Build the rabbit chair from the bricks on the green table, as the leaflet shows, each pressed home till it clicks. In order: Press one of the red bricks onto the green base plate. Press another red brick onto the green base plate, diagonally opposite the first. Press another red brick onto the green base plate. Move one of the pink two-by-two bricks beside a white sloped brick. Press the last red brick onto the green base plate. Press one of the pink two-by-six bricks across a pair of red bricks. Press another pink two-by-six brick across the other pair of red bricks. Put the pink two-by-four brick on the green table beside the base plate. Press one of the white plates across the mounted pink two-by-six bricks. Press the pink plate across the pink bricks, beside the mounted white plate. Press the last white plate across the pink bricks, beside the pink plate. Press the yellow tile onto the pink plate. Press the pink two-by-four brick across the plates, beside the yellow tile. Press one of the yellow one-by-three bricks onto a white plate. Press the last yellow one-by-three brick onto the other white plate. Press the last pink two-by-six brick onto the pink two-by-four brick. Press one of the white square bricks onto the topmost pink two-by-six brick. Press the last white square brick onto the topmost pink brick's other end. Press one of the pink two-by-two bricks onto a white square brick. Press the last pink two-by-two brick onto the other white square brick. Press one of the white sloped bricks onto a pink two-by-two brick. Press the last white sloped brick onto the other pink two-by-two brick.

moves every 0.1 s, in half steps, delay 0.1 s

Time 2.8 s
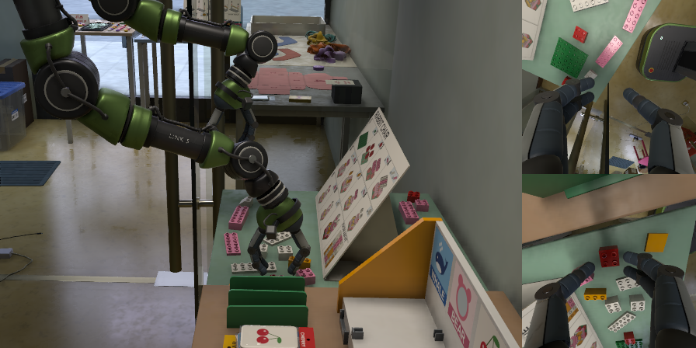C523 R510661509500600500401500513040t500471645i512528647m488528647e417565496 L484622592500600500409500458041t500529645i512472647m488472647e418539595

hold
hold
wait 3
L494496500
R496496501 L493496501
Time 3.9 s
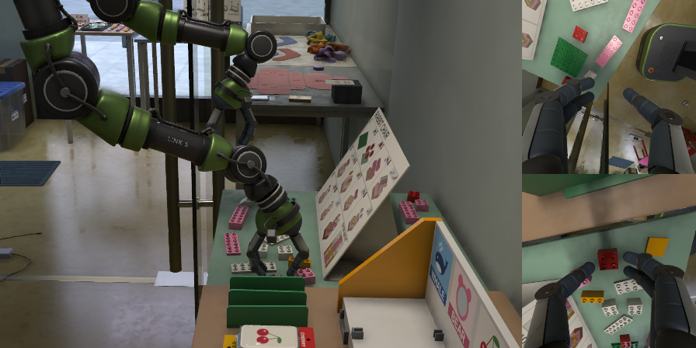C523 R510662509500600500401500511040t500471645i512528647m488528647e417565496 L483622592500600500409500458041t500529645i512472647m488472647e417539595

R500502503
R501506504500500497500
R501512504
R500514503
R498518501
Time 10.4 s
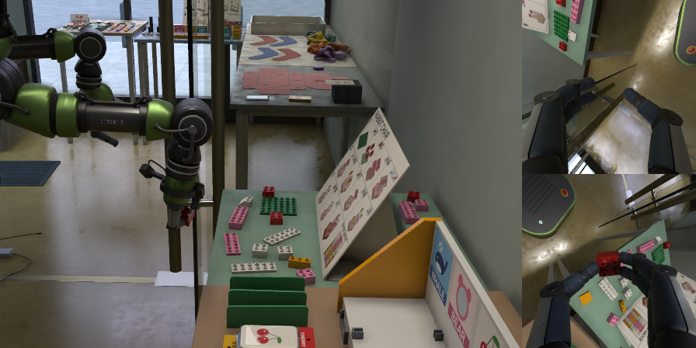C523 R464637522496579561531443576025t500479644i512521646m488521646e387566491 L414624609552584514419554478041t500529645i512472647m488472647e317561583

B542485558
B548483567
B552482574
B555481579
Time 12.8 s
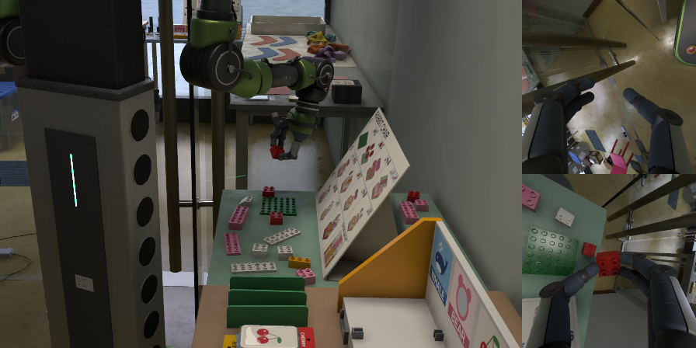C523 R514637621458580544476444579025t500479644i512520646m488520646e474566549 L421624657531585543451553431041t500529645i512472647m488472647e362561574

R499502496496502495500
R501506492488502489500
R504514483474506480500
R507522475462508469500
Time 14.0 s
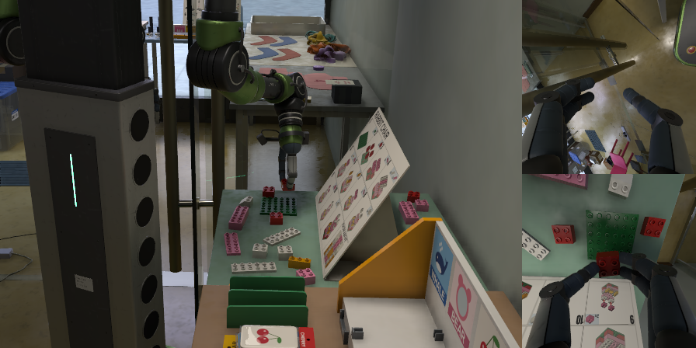C523 R520654603500600504491496600025t500479644i512520646m488520646e478567549 L421624657531585543451553431041t500529645i512472647m488472647e362561574

R505546466501524502500
R503538482
R500524494
hold
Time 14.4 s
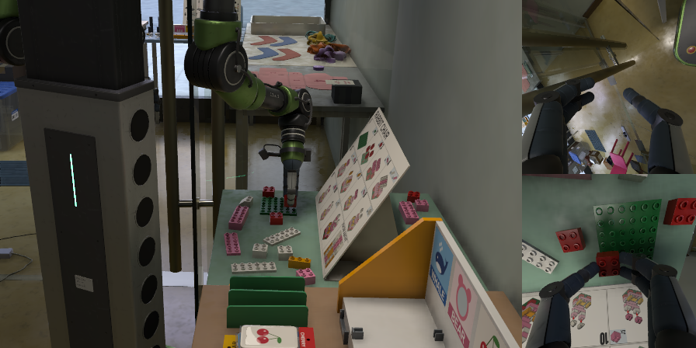C523 R521661597500600504504496600025t500479644i512520646m488520646e477567549 L421624656531585543451553431041t500529645i512472647m488472647e362561574

R500504500
hold
Rt500529487
hold
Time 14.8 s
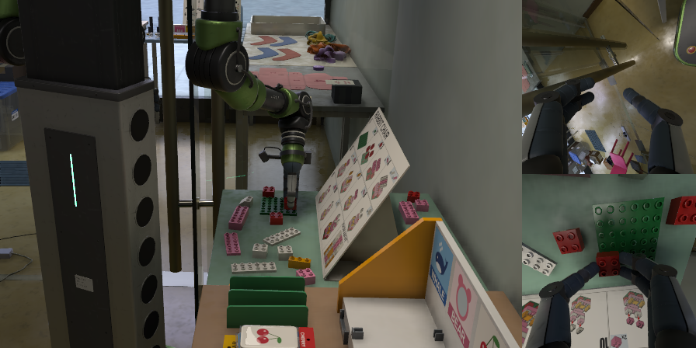C523 R521662597500600504505496600025t500479644i512520646m488520646e477567550 L421624656531585543451553431041t500529645i512472647m488472647e362561574

hold
R500504500
R501506502498500501500
R501512502
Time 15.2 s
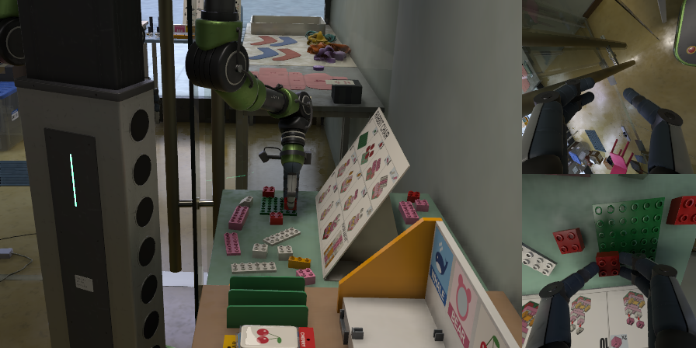C523 R521663597500600504505496600025t500478644i512520646m488520646e478567550 L421624656531585543451553431041t500529645i512472647m488472647e362561574

R501510502
R501508502
R501504502
R503502500
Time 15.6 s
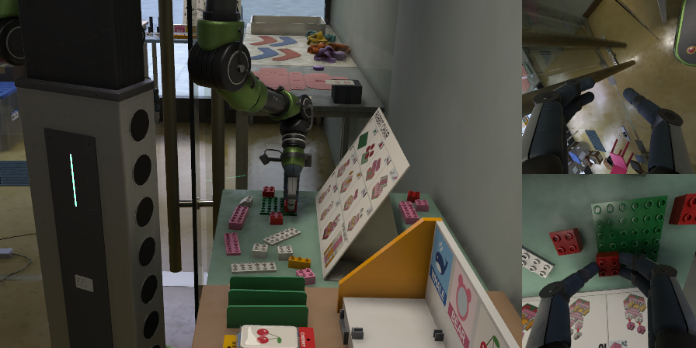C523 R521664598499600503505497600025t500478644i512520646m488520646e478567552 L421624656531585543451553431041t500529645i512472647m488472647e362561574

R503502500
R503502500
R500506500
R497512497
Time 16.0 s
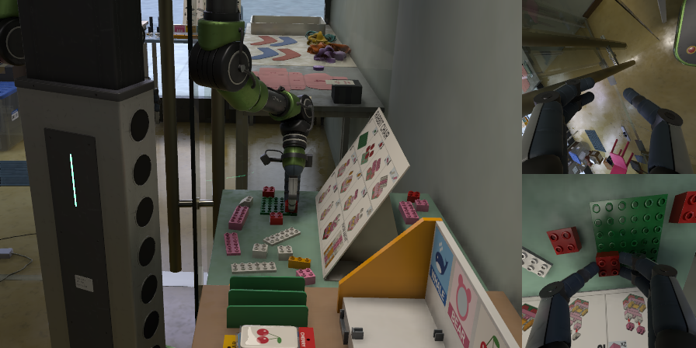C523 R522665598499600503505497600025t500478644i512520646m488520646e479567552 L421624656531585543451553431041t500529645i512472647m488472647e362560574

R496518495
R496522495
R496522495
hold
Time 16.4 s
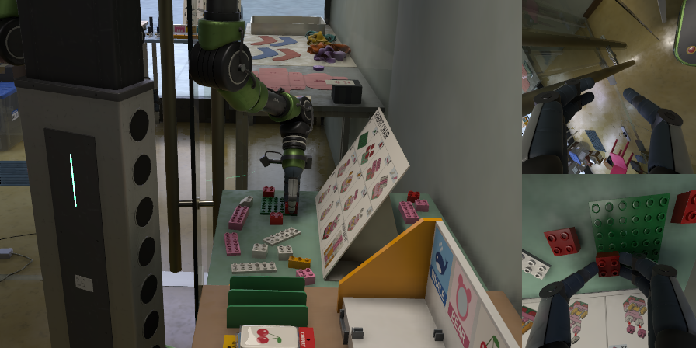C523 R522666598500600503505497600025t500478644i512520646m488520646e479567553 L420624656531585543451553431041t500529645i512472647m488472647e362560574

R496514495t500532483i500474489m500474489
R497506497
R497502497
hold
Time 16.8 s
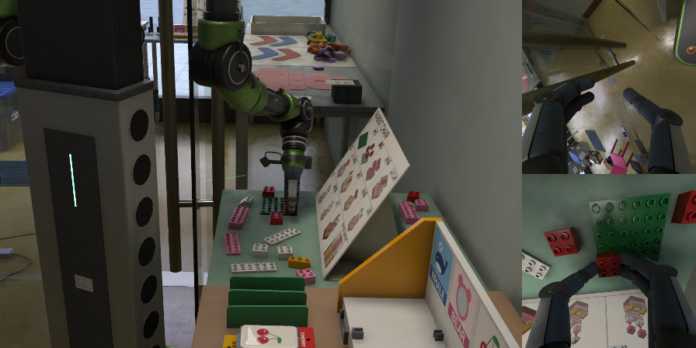C523 R522666598500600503505497600025t500479643i512520646m488520646e479567553 L420624656531585543451553431041t500529645i512472647m488472647e362560574

R497502497
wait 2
R497500497t500524489i500479492m500479492
Rt500509497i500493498m500493498
R497498497t500499500i500501500m500501500
R499498498t500498500i500502500m500502500
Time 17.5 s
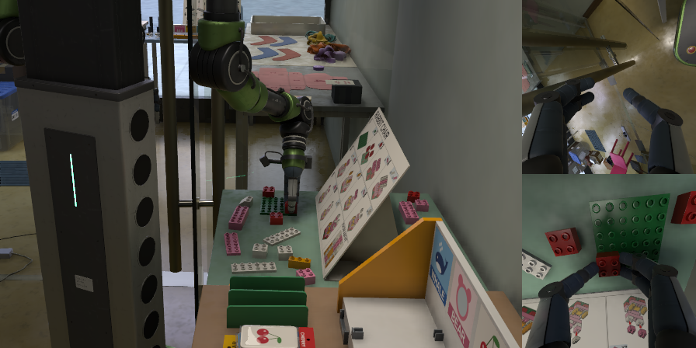C523 R522666598500600503505497600026t500478644i512521646m488521646e479567552 L421624656531585543451553431041t500529645i512472647m488472647e362561574

Rt500498500i500502500m500502500
R500496500
R499482498
R497468497
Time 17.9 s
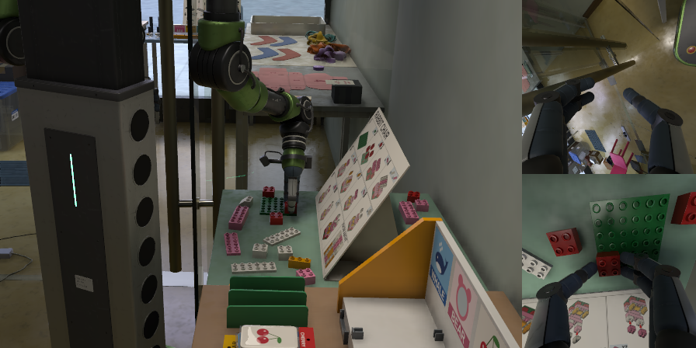C523 R522665598499600503505497600031t500475644i512524646m488524646e479567552 L421624656531585543451553431041t500529645i512472647m488472647e362561574

R489454491499498498500
R478452482496496498500t500498501i500503500m500503500
R458466465492494499500t500497501i500504500m500504500
R442486450489492499500t500496501
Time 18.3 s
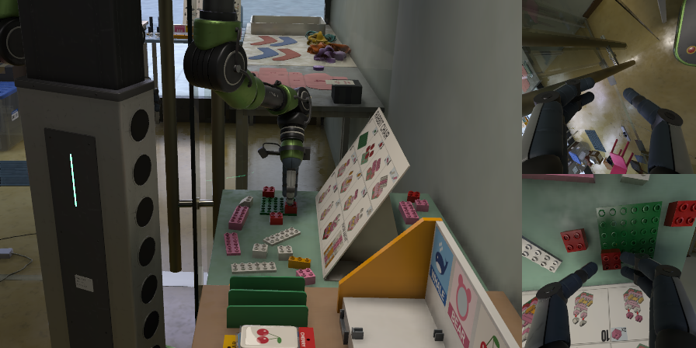C523 R520659596500600502503498600033t500475644i512525646m488525646e477567549 L421624657531585543451553431041t500529645i512472647m488472647e362561574

R447504437493492501500t500497501
R463516437500494500500
R482522449
R492526467504498499500
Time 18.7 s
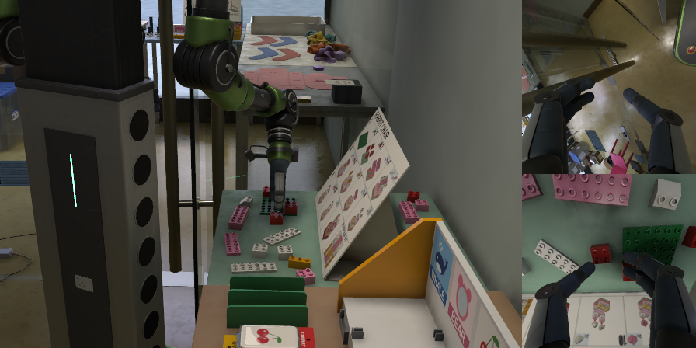C523 R512659586500600499499501600039t500471645i512527646m488527646e471564539 L420624656531585543451553431041t500529645i512472647m488472647e362561574

hold
R499512496
R500504500
hold
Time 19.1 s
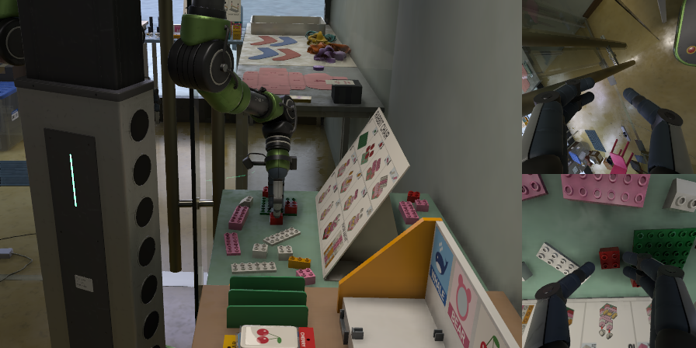C523 R511662584500600500499500600039t500471645i512527646m488527646e470564538 L421624656531585543451553431041t500529645i512472647m488472647e362561574

hold
hold
R500510500
R500518500
R501524502
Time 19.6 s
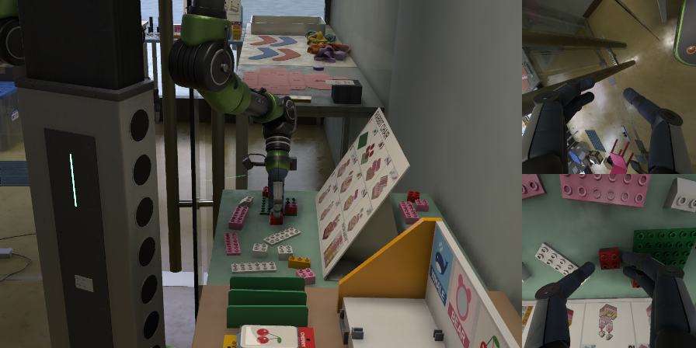C523 R512663584500600500499500600039t500471645i512527646m488527646e470564538 L420624656531585543451553431041t500529645i512472647m488472647e362561574

R500522500
R500518500
hold
hold
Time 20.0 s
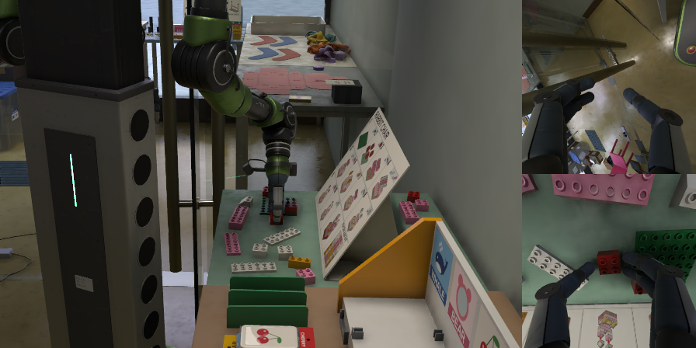C523 R512666584500600500499500600039t500471645i512527646m488527646e472565540 L421624656531585543451553431041t500529645i512472647m488472647e362561574

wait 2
Rt500505500i500496500m500496500
R500500500
hold
Rt500505500i500496500m500496500
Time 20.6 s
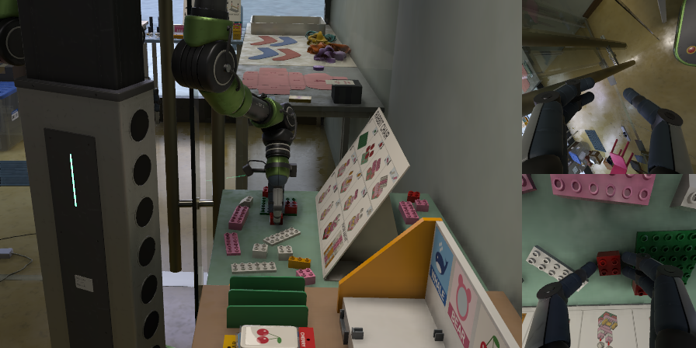C523 R512667584500600500499500600034t500474645i512525646m488525646e472565540 L421624656531585543451553431041t500529645i512472647m488472647e362561574

Rt500504500i500496500
Rt500499500m500496500
Rt500506498i500496499m500496499
Rt500520492i500486495m500486495
Rt500532484i500478491m500478491
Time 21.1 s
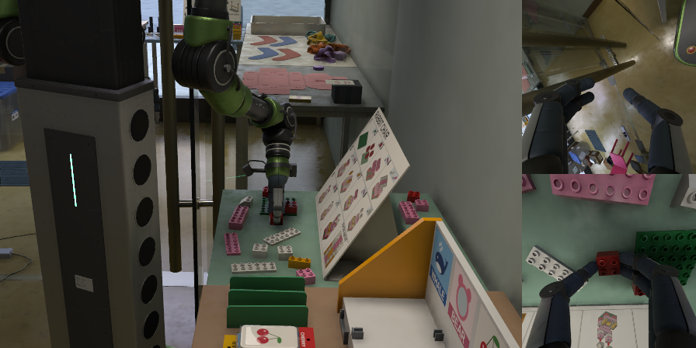C523 R512667584500600500499500600029t500476645i512522646m488522646e472565540 L420624656531585543451553431041t500529645i512472647m488472647e362561574

Rt500533482i500474489m500475489
Rt500532483m500474489
Rt500531484i500473489
Rm500473489
